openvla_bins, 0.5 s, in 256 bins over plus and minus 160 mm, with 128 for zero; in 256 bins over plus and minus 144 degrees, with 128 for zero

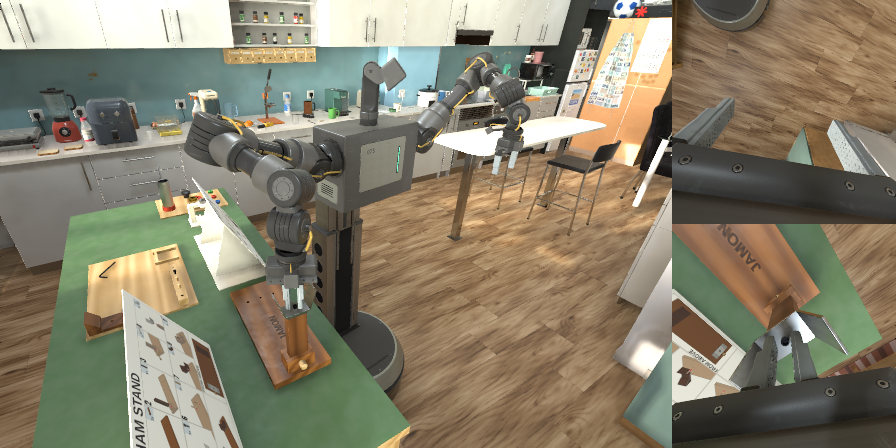R -98 185 816, -1 88 48, 100 -3 7, 18. L 651 -217 1347, -1 88 48, 78 -29 55, 110. Base. Camera 1638, 1 -88 -48

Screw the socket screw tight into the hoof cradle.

128 128 128 128 86 105 41 128 128 128 128 128 128 255 128 128 128
